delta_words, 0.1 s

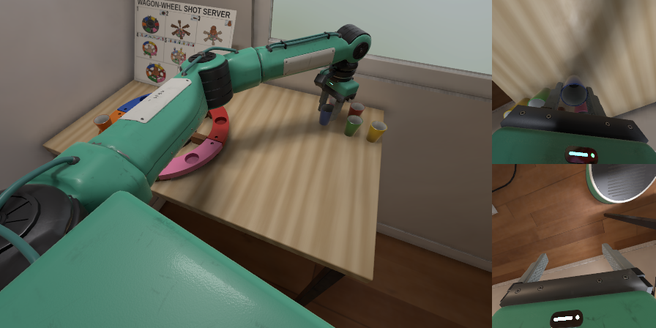R 547 348 -81, 0 100 0, -85 0 52, 110. L 260 452 589, 0 100 0, -48 0 88, 46. Base. Head 32 50. Camera 1316, 0 77 64, 100 0 0

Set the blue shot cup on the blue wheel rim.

R left 1 tipaway 0 L left 53 up 11 away 11 tipaway 0 close 10 B500500500
